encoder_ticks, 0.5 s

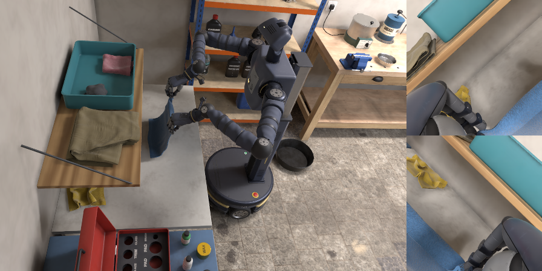R joints 86 26 -88 111 38 -72 74, 563 19 1019, 25 9 -96, 91 31 26, 0, tips 13 40 125, 18 48 125, 4 52 125, -13 47 122, -28 49 109. L joints 86 70 -88 121 47 -54 56, 560 264 1019, 25 -4 -97, -96 14 -26, 0, tips 14 -38 125, 22 -53 127, 4 -52 126, -12 -47 121, -27 -49 110. Torso joints 691. Base. Camera 673 1385 2204, -16 -66 -73, -99 9 13
3028,2342,1049,3308,2475,1225,2884,0,13,40,125,18,48,125,4,52,125,-13,47,122,-28,49,109,3028,2845,1051,3424,2587,1430,2688,0,14,-38,125,22,-53,127,4,-52,126,-12,-47,121,-27,-49,110,691,0,0,2048

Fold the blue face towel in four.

3024,2342,1048,3308,2471,1227,2885,0,17,63,115,19,36,120,5,47,123,-13,47,122,-28,49,109,3024,2844,1051,3422,2582,1433,2690,0,17,-64,114,20,-38,120,5,-44,122,-12,-47,121,-27,-49,110,694,0,0,2048
